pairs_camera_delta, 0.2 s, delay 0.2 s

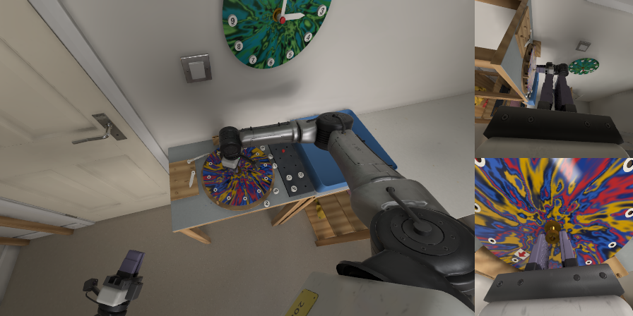R -11 35 720, 8 53 84, -33 81 -48, 21. L -296 285 500, 21 -85 48, 0 -49 -87, 8. Base. Head -43 59. Camera 693, 0 -51 -86

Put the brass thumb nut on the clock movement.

R: position x=+0 y=+7 z=+13 rotation rx=+0.1 ry=+0.0 rz=+0.0 grip=-3 | L: position x=+0 y=+0 z=+0 grip=+1 | base forward=+0 left=+0 turn_left=+0.0 | head pan=-0.1 tilt=+0.0
